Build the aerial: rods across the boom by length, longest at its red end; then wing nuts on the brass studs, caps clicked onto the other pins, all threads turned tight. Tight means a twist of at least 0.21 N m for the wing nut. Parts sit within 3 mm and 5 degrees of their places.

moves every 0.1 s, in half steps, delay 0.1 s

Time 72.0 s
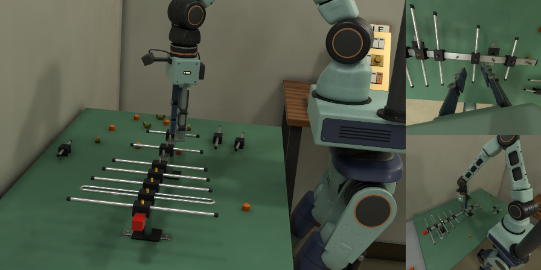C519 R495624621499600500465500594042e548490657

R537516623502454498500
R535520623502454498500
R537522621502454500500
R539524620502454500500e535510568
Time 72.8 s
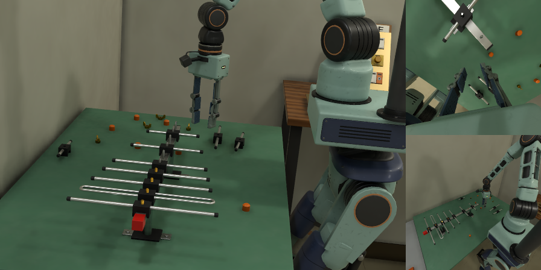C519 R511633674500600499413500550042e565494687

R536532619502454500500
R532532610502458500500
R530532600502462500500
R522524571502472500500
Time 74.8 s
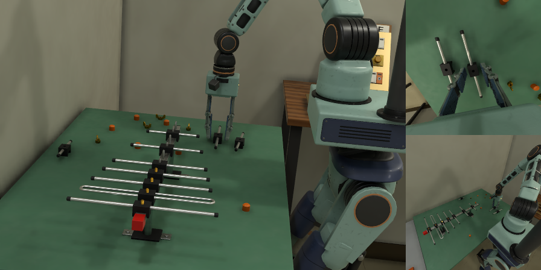C519 R520655709500600500400500508037e570512709

hold
R500500500
hold
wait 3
R497468488500504500500
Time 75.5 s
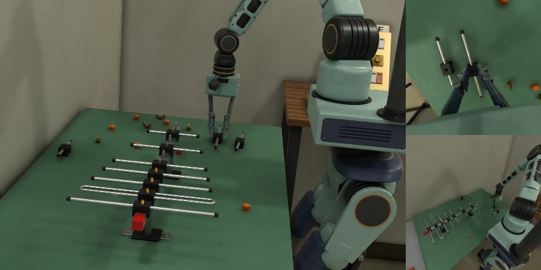C519 R520655709500600500400500508025e570512709

R492436475500510500500
R482416447502522500500
R474418420500534500500
R466426403500540500500e489444431
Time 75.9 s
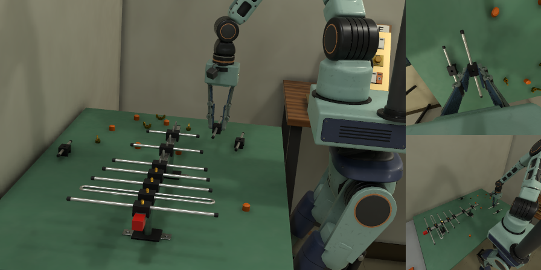C519 R518641700499600501402499520025e571499697

R464436393498544498500
R463448387498548498500
R460454382498550500500
R460460382498550500500
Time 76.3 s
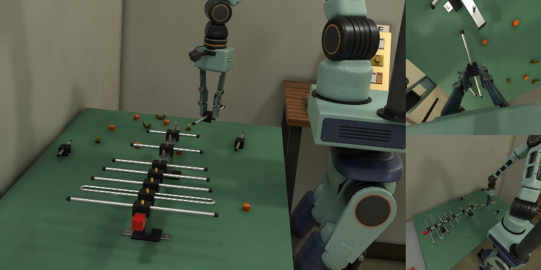C519 R510628677500600501415500552025e566489681

R461466380498550500500
R459472378498550502500
R458474376498552502500
R458480376498554500500e460502449
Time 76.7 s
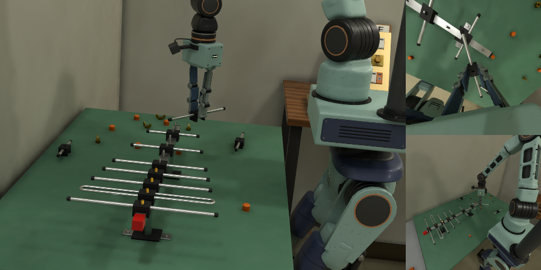C519 R502621650500600501440499580025e559486665

R459486378496552501500
R458494376496552501500
R459500378498552500500
R460506384498550502500
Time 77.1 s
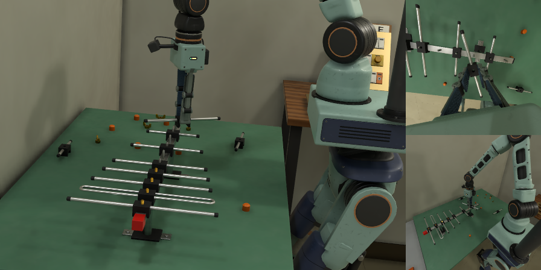C519 R493618623501600500475500597025e548489654

R467510395498546502500
R475510424498534502500
R483510452498520500500
R493506479498510500500
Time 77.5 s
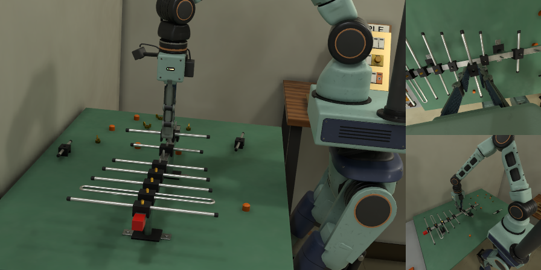C519 R487620603500600501505499600025e539493644

hold
hold
hold
hold
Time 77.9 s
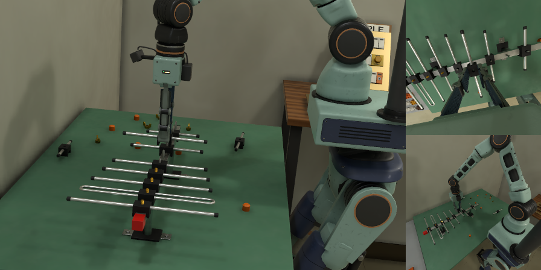C519 R486621602500600500508500600025e539493643

hold
R498520500
R498538502500498500500
R498542502e476520501
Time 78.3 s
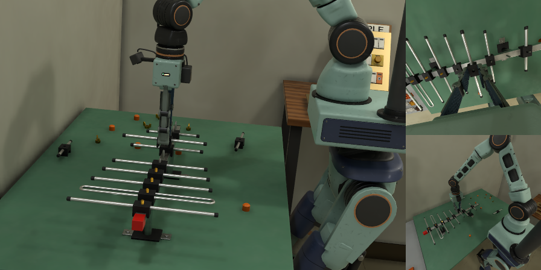C519 R486625602500600500507500600025e537495643

R500532500e480516500
R500532500e483516496
R500532500e484514493
R500520500e489510496
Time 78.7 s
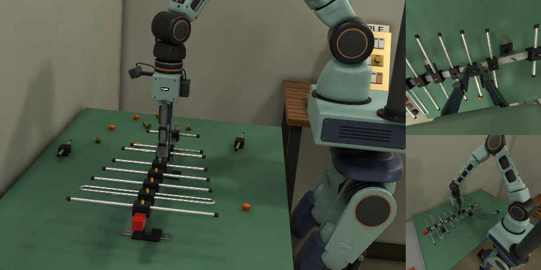C519 R486632602500600500507500600025e533499642

Re498502498
R500502500
hold
R500502500500500500513
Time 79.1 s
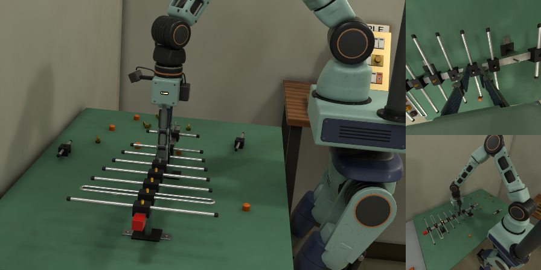C519 R486633602500600500507500600025e532499642

hold
hold
hold
hold
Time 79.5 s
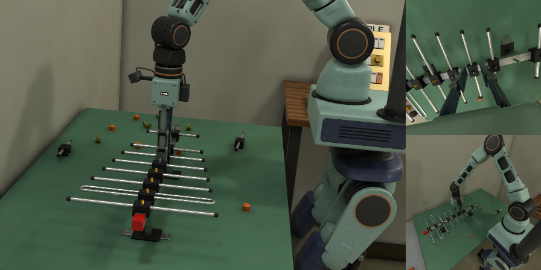C519 R486633602500600500507500600038e532499642

hold
R503476503500498500504
R507454515500494500500
R524454546500482500500
R542470579500468500500
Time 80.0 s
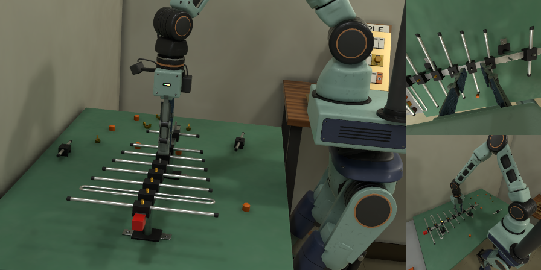C519 R488626606500600500500500600042e538494646

R553488603500458500500
R559502612502454500500e551476565
R560514616502452498500e547484565
R561520618502452498500e546490560
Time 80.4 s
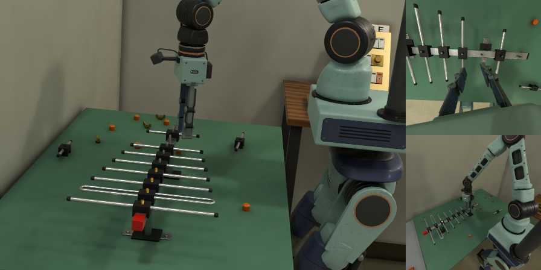C519 R500625630499600500467500594042e551488659

R560522614502452498500
R560524616502452500500
R560526616502452500500
R560528614502452498500
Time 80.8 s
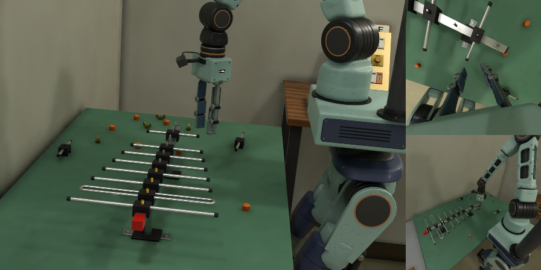C519 R513631655499600500436500576042e561487671

R559530610502452498500
R559530612502454500500
R559528612502454500500e550520567
R559530612502452500500e554526570
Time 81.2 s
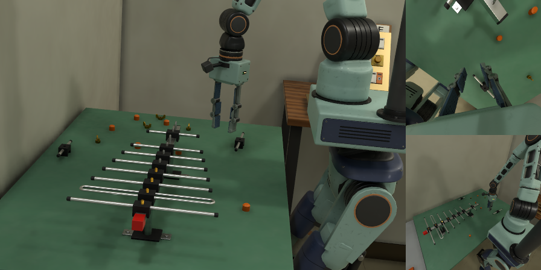C519 R526637680500600499413500549042e571491686

R554528605502456500500e553528562
R547524594502460500500e550526550
R536518572502470500500e538522535
R525512548502480500500e525514521
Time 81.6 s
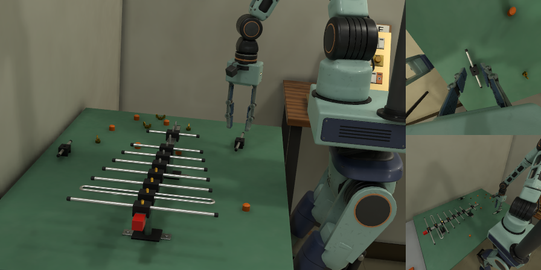C519 R537643700499600499402500522042e582497698

R511504520e510506508
R503500505
hold
hold
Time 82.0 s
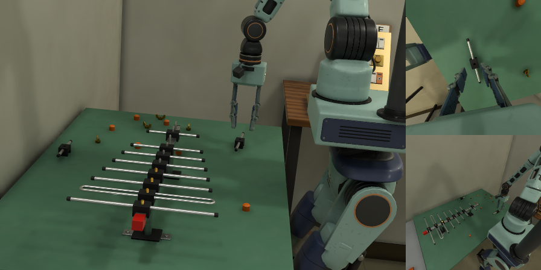C519 R538643703499600500402499518042e584498699

R494528499
R491554498502498498500
R493554497
R498540498
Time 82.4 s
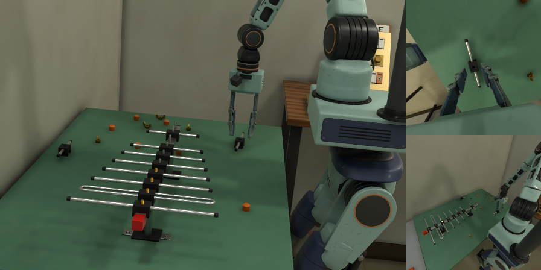C519 R537652702501600500401501517042e576503703

R500520500
R500508500
hold
hold
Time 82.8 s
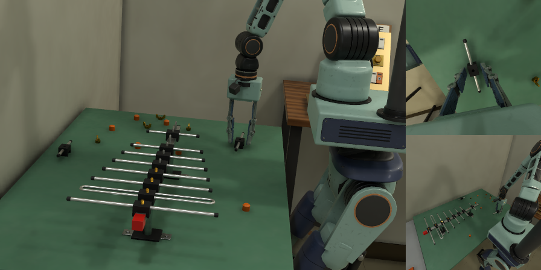C519 R537655702501600501401500517042e573505704

R500500500500500500460
R500500500500500500460
R500500500500500500460
R500498502500500500465
hold
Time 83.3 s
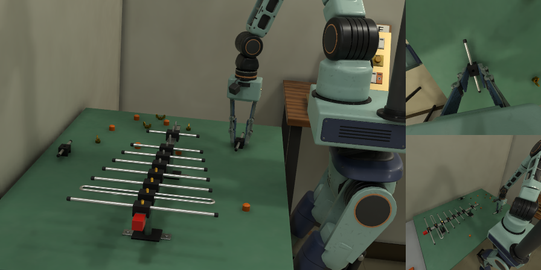C519 R537655702501600501401500517025e573505704

R500500500
hold
hold
hold
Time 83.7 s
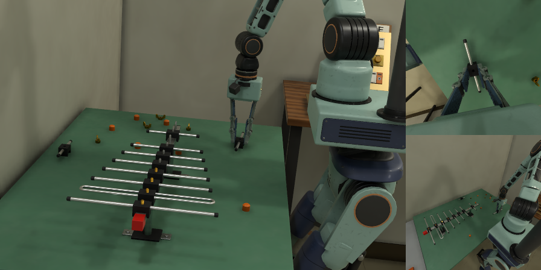C519 R537655702501600501401500517025e573505704

R494474491500506502500
R485448477500514502500
R469434453500526500500
R455432434498538500500
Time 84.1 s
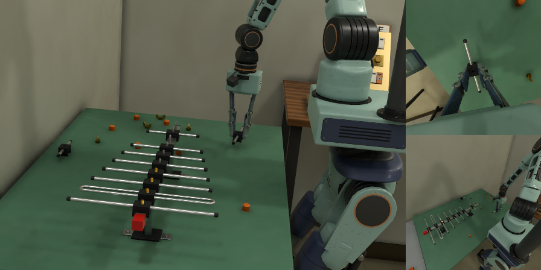C519 R533646697500600501404499528025e575498697

R446436420498546500500e487460441
R443444416498548500500
R440450413498550500500
R439454411498552500500
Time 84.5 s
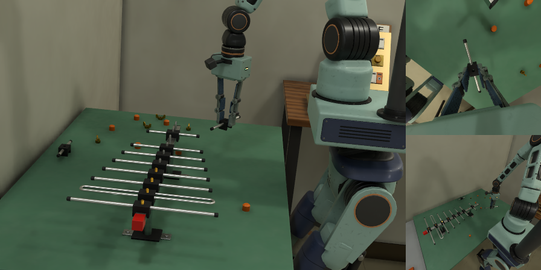C519 R521632679500600501420499560025e570489683

R437458409498552500500
R437464409498552500500
R437468407498554500500
R436472405498556502500
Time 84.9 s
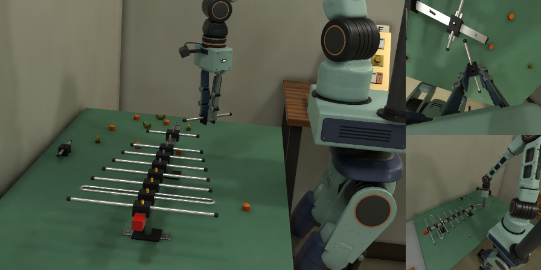C519 R508624659501600501450499587025e563486670

R436478404498556502500e456506460
R436482404498556500500
R440490413498552500500
R448496423498544502500
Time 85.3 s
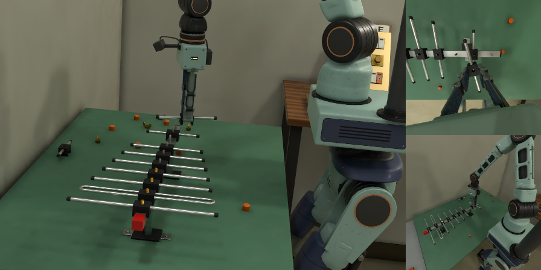C519 R494620638501600501489499599025e552488661

R461502443498534502500
R476504466500522500500
R489502486
R497500495498502502500
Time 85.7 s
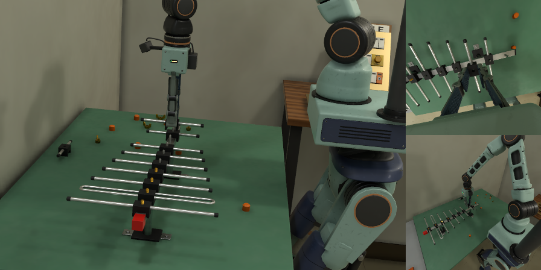C519 R488621630501600501507499600025e546490657

hold
hold
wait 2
R500500502
hold
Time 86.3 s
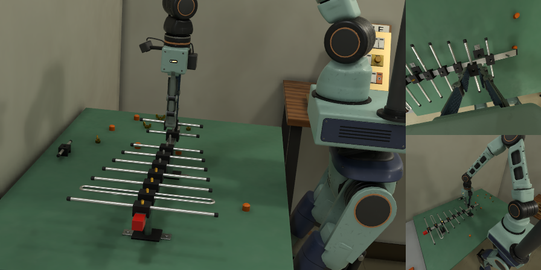C519 R488621630500600500507500600025e547490657

hold
hold
R498520500
R498540502
R498542500
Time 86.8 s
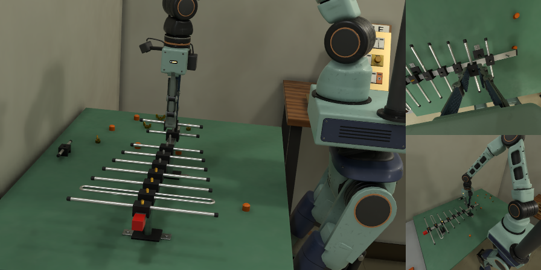C519 R488624630500600500507500600025e544492657

R500534500
R500532500
R500532502
R500520500
